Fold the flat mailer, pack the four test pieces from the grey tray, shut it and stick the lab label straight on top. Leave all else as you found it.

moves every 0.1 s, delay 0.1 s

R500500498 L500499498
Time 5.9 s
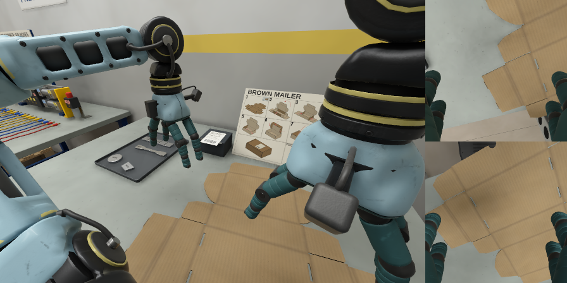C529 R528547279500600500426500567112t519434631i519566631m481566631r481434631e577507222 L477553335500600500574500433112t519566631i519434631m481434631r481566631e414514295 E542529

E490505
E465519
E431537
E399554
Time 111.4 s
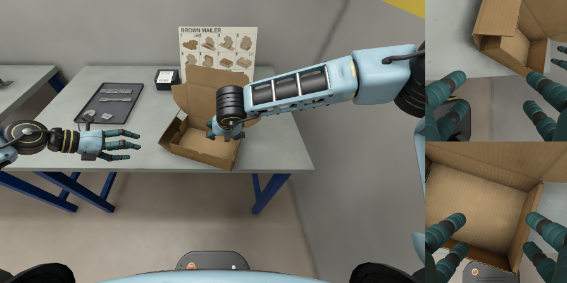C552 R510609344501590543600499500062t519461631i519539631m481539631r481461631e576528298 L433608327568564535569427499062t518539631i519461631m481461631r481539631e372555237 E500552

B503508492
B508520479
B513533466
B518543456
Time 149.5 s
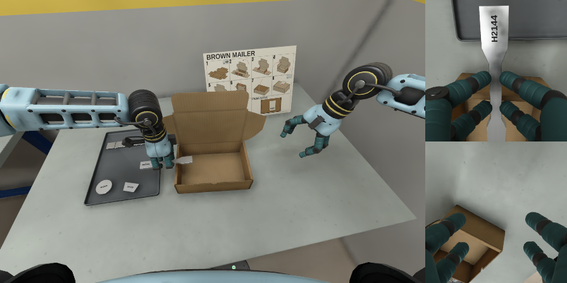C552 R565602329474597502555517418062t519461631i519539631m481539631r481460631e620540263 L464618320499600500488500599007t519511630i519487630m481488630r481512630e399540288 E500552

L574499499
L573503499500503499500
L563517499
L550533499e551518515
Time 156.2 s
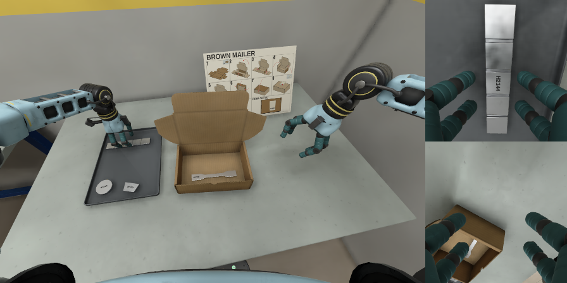C552 R565602328474597502555517418062t519461631i519539631m481539631r481460631e621541263 L408637357500600499482501598042t519529631i519471631m481470631r481530631e396554287 E500552

L500517499
L500511499
L500506499
hold
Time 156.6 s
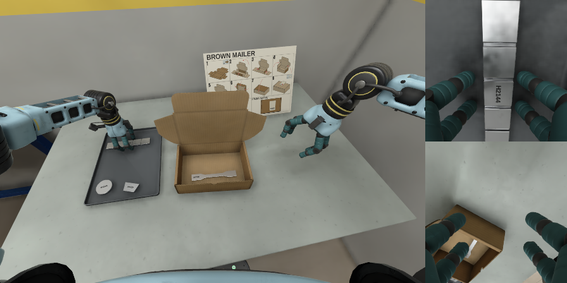C552 R565602329474597502555517418062t519461631i519539631m481539631r481460631e621541263 L408642358500600500482500598042t519529631i519471631m481470631r481530631e397557288 E500552

hold
L500502499500500500500
hold
Lt500495500i500505500m500505500r500495500
hold
Lt500495500r500495500
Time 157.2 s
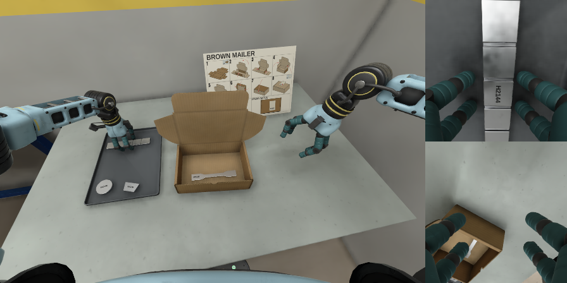C552 R565602329474597502555517418062t519461631i519539631m481539631r481460631e620541263 L408642358500600500482500598042t519529631i519471631m481470631r481530631e397557288 E500552

Lt500495500i500505500m500505500r500495500
Lt500495500m500505500r500495500
Lt500495500i500504500m500505500r500495500
Lt500494500i500504500m500505500r500495500
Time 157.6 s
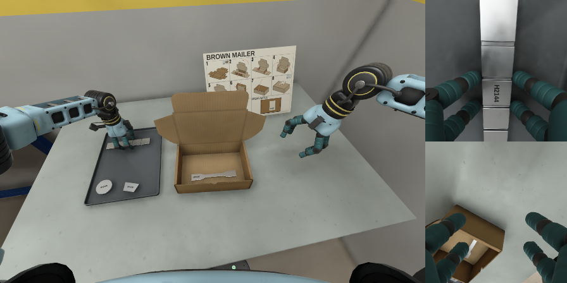C552 R565602329474597502555517418062t519461631i519539631m481539631r481460631e620541263 L408642358500600500482500598031t519524631i519477631m481475631r481524631e397557288 E500552

Lt500499500i500499500m500502500r500500499
Lt500495498i500507498m500507498r500492498
Lt500490496i500515495m500515495r500485495
Lt500486495i500521493m500520493r500479493
Li500520493
hold
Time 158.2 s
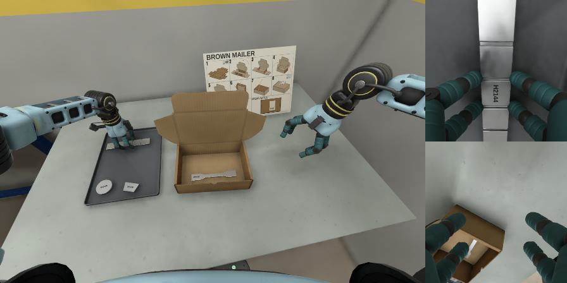C552 R565602329474597502555517418062t519461631i519539631m481539631r481460631e620541263 L408642358500600500482500598026t519521630i519478631m481478631r481521631e397557288 E500552

hold
L499498498
L499491498
L499472498
Re499500502 L500451498e492475494
L501437493
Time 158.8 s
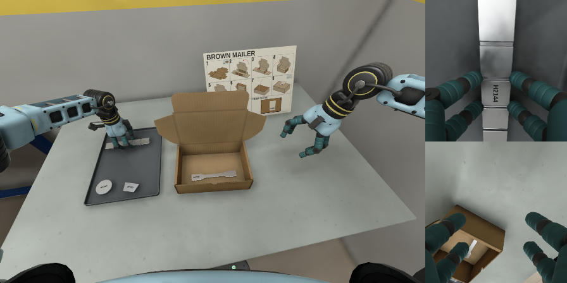C552 R565602328474597502555517418062t519461631i519539631m481539631r481460631e621540263 L408640357500600500482500598026t519521630i519478631m481478631r481521631e396555287 E500552

L502434485
L502449467
L503468450499501500500
L503485436
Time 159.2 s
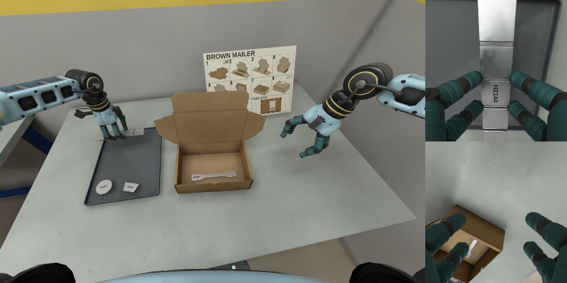C552 R565602328474597502555517418062t519461631i519539631m481539631r481460631e621541263 L408621354500600501482499598026t519521630i519478631m481478631r481521631e390546281 E500552

L504493429499502500500
L505497426
L506499425
L506499426499502499500
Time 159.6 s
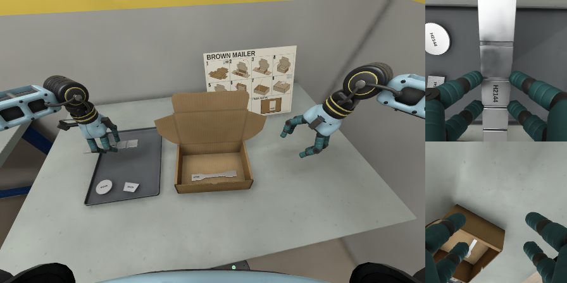C552 R565602329474597502555517418062t519461631i519539631m481539631r481460631e621541263 L409618337499600501483499599026t519521630i519478631m481478631r481521631e379546265 E500552

L508500428
L520499439
L534500454499502500500
L550499478
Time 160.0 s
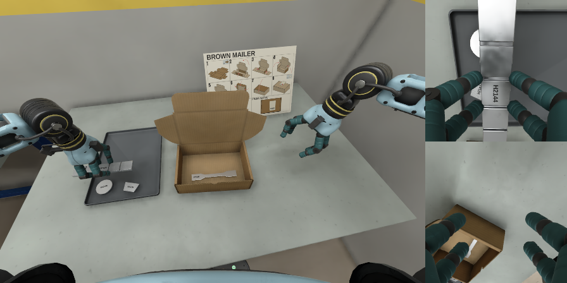C552 R565602329474597502555517418062t519461631i519539631m481539631r481460631e621541263 L412618312500600501485499599026t519521630i519478631m481478631r481521631e373551246 E500552

L560499499498502500500e512480547
L566499513
L568500519499502499500
L569500520
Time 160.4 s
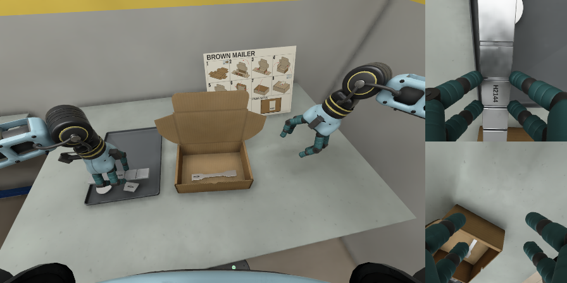C552 R565602329474597502555517418062t519461631i519539631m481539631r481460631e621541264 L429618309499600500487500599026t519521630i519478631m481478631r481521631e375548256 E500552

L570499520500502499500
L570499520
L570499521e553489557
L571499522501501499500
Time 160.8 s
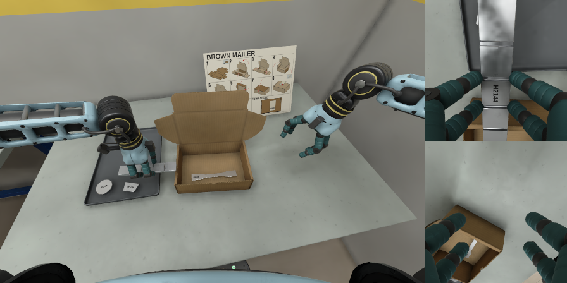C552 R565602329474597502555517418062t519461631i519539631m481539631r481460631e621541263 L447618315499600500489500599026t519521630i519478631m481478631r481521631e387542277 E500552

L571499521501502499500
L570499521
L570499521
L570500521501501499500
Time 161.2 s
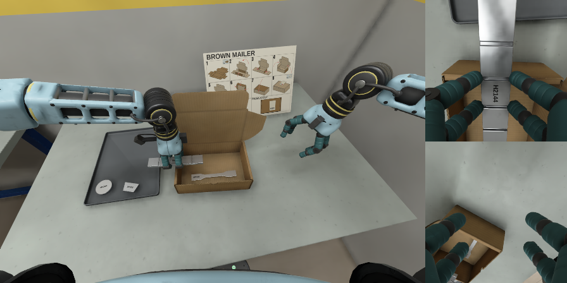C552 R565602329474597502555517418062t519461631i519539631m481539631r481460631e620541263 L469618322498600499490500600026t519521630i519478631m481478631r481521631e405540293 E500552

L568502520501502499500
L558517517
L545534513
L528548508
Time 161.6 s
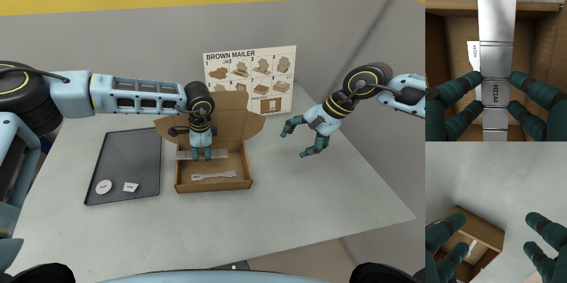C552 R565602329474597502555517418062t519461631i519539631m481539631r481460631e620541263 L490618329498600499492501600026t519521630i519478631m481478631r481521631e425543301 E500552

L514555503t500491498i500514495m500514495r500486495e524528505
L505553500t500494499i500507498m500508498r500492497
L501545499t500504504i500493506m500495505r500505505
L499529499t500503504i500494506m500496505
